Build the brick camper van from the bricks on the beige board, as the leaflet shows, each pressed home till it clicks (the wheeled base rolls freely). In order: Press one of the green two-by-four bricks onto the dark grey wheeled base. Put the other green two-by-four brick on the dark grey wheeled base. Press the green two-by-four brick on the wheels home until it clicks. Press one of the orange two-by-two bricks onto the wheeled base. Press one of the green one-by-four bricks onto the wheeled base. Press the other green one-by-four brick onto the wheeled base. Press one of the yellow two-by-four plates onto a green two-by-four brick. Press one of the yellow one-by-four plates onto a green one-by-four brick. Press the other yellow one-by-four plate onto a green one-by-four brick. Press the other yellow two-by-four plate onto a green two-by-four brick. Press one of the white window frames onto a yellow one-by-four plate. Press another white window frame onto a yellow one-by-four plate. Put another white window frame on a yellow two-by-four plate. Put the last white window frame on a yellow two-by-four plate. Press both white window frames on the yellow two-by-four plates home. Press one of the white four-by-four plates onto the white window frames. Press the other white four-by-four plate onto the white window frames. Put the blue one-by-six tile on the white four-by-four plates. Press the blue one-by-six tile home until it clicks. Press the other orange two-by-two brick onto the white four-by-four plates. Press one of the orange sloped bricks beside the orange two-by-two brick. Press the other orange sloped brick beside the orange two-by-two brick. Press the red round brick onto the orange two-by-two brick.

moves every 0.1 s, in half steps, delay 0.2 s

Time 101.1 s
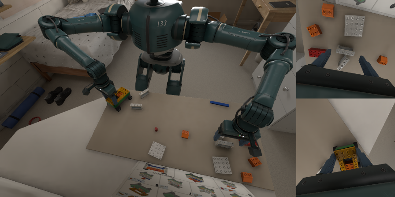C552 R436647363500600501421500562063e384565408 L572646300500600499403500525088e612578363

R504502502
R503504501
R501506502
R500510500
R500516500
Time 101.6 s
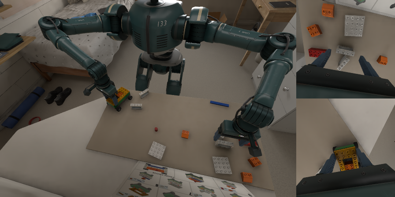C552 R437648363500600500421500561063e384565408 L572646300500600499403500525088e612578363

R500522500
R500528500
R500526500
R501522502
R501514502
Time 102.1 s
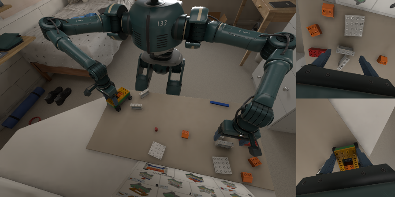C552 R437649363500600500421500561063e384566408 L572646301500600499403500525088e612578363

R501504502
R501502502
hold
hold
hold
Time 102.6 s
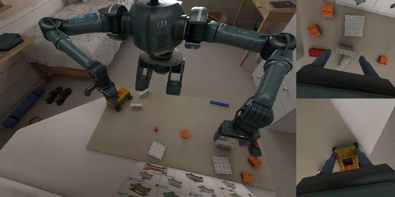C552 R437649363500600500421500562063e384566408 L572646300500600499403500525088e612579363

R500502500502500499510
R500502500500500500509
R500502500500500500500
hold
R500498500
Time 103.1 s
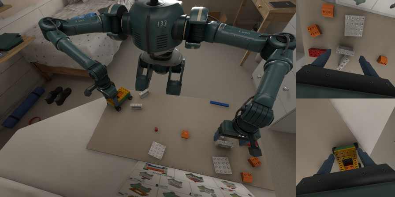C552 R437649363500600501421500562072e384566408 L572646300500600499403500525088e612578363

R500488500
R502476499500498500516
R521472497500492500500
R543474494500484500500e524478477
R564482491500472500500
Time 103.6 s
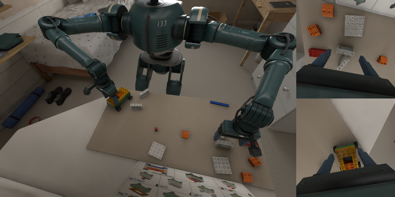C552 R437645363500600501420500561078e384565408 L572646300500600499403500525088e612578363

R575490489500460500500
R579496489500454500500
R578500487500456500500
R573506490500460500500
R564512491499468498500
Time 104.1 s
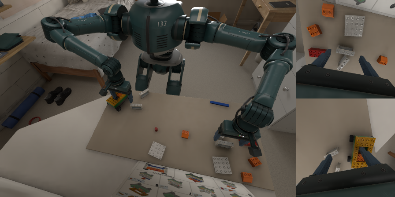C552 R456642360500600501405500531088e394562397 L572646300500600499403500525088e612579363

R547518494499478498500
R532522495500488500500
R517520497
R506516499
R502508499499500498500
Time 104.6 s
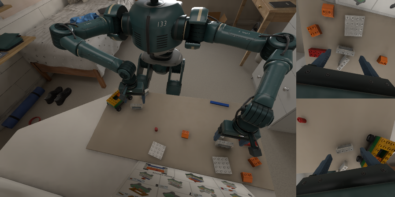C552 R470646358500600501400500509088e406565387 L572646300500600499403500525088e612579363

R500502500
hold
hold
hold
R500514500
R500528500
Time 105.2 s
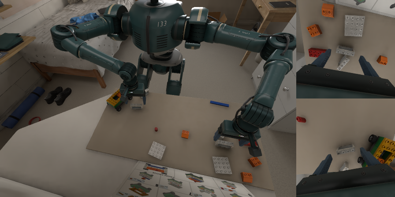C552 R470648358501600500400500509088e406566387 L572646300500600499403500525088e612579363

R500536500
R500536500502500499488
R500526500e504510495
R500516500
hold
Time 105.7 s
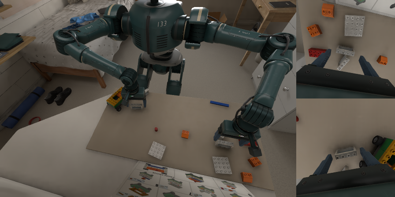C552 R470655358501600501400501509082e407570385 L572646300500600499403500525088e612579363

hold
R500500500500500500460
R500500500500500500460
R500500500500500500460
R500500500500500500490
